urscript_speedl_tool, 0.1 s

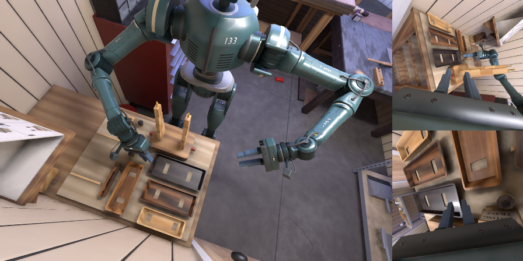R -115 761 216, 41 86 -31, -83 49 27, 19. L 241 605 180, -87 48 -7, -43 -70 57, 29. Base. Camera 828, 11 90 43, 99 -12 0

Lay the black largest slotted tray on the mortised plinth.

speedl(in_tool([-0.012, 0.000, 0.053, 0.00, 0.00, 0.00]), a=5) # right
rq_move(212) # right
speedl(in_tool([0.000, 0.000, 0.000, 0.00, 0.00, 0.00]), a=5) # left
rq_move(187) # left
set_base([0.000, 0.000, 0.00])
